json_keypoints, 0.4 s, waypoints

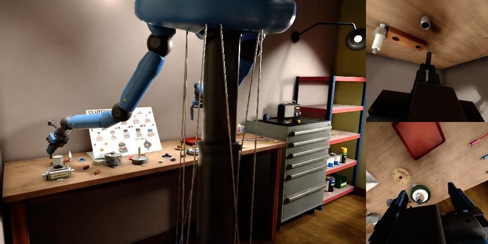R 635 -142 215, 0 0 -100, 0 -100 0, 94. L 419 773 83, 42 52 -74, -70 70 10, 10. Base. Camera -1098 384 464, 96 -23 -15, -23 -97 1
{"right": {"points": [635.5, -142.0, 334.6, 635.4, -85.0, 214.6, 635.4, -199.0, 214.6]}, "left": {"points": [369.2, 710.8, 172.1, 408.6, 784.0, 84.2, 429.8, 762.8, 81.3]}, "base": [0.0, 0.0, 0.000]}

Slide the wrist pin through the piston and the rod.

{"right": {"points": [635.5, -141.8, 334.6, 635.5, -84.8, 214.6, 635.5, -198.8, 214.6]}, "left": {"points": [347.8, 685.0, 203.6, 379.2, 748.1, 105.9, 387.3, 730.8, 99.5]}}
